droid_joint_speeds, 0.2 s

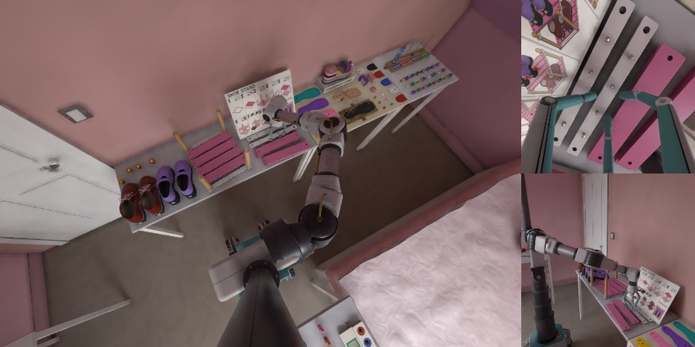R joints 78 48 -107 73 89 -62 -154, 623 -419 32, 0 0 -100, -100 0 0, 52, tips 0 -32 200, 28 16 200, -28 16 200. Torso joints 432. Base. Camera 33 -35 1171, 32 -15 -93, -44 -90 0

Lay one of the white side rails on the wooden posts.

[0.00, -0.06, -0.09, -0.08, 0.06, 0.08, -0.05, 0.70, 0.000, 0.000, 0.000, 0.000, 0.000, 0.000, 0.000, 0.000, 0.000, -0.006, 0.000, 0.000, 0.00]
